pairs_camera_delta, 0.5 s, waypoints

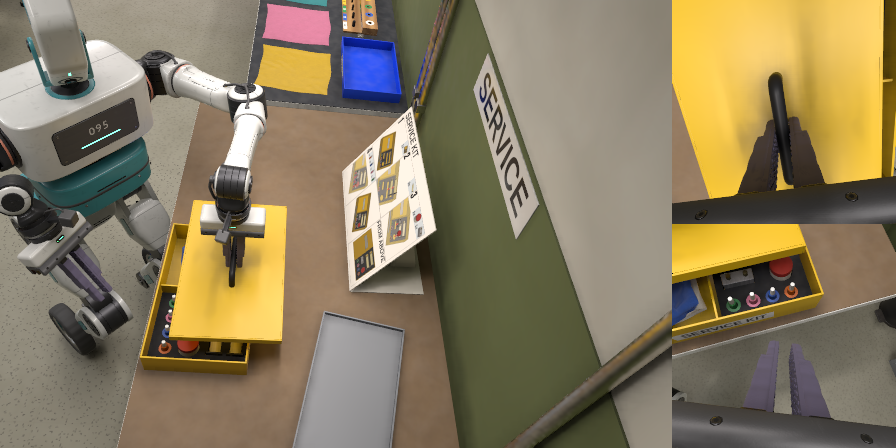R -486 139 1096, 34 74 59, -40 68 -62, 14. L -230 82 1202, -14 62 77, -99 -6 -13, 13. Base. Camera 1131, 13 -63 -77

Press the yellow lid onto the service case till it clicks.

R: position x=+0 y=+0 z=+0 rotation rx=+0.1 ry=+0.0 rz=-0.1 | L: position x=+0 y=+21 z=-18 rotation rx=-0.6 ry=+1.3 rz=+0.8 grip=-13 | base forward=+0 left=+0 turn_left=+0.0
